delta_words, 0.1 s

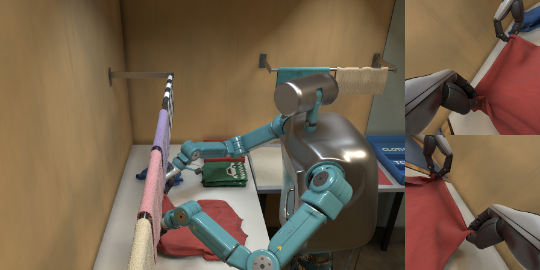R -165 902 1241, -19 98 -10, -86 -22 -46, 0, tips 14 45 122, 21 57 125, 4 56 124. L -165 901 999, -19 98 11, 87 22 -44, 0, tips 15 -44 122, 20 -57 125, 5 -56 124. Base. Camera 986, 0 45 89, 100 0 0

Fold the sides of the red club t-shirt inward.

R left 20 down 21 cw 1 tipright 1t503518492i499486494m500497499 L left 20 down 21 near 1 tipnear 1 ccw 1t503484493i499513495m500504498 B500500500
